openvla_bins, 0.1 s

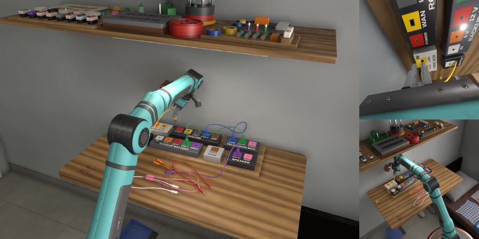R -21 -26 1590, -38 74 56, -36 44 -82, 11. Base. Camera 864, 1 -88 -48

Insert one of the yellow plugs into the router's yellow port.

139 134 127 128 128 128 3 128 128 128
